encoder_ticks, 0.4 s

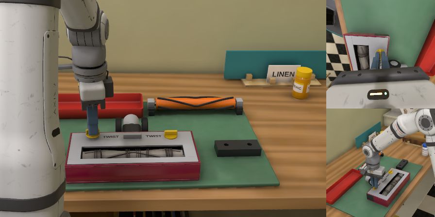R joints -14 12 120 0 48 -106, 471 101 80, 1 0 -100, 87 50 0, 5. Torso joints 418. Base. Camera -309 -279 587, 85 24 -47, 29 -96 3
1889,2185,3409,2044,2594,843,5,418,0,0,2048

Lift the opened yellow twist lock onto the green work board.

1900,2162,3385,2045,2641,861,0,418,0,0,2048
